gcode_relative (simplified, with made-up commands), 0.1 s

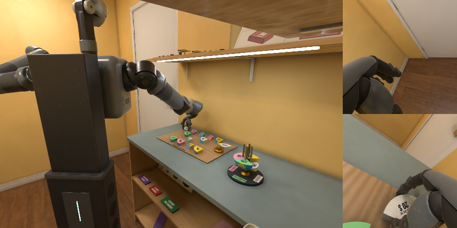R 647 -424 30, -7 0 -100, 83 55 -6, 75, tips 17 30 123, 28 90 125, 6 153 101, -16 90 121. L 416 443 408, 0 -1 -100, -100 -1 0, 96, tips 17 13 122, 29 -106 123, 6 -107 125, -18 -107 121. Base. Camera -666 -384 495, 97 7 -25, 6 -100 -1

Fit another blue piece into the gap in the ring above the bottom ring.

T1 G91 G1 X0.0 Y0.0 Z0.0 A0.0 B0.0 C0.0 S71.3
T1 M100 (index) 0.3 -1.7 -0.1
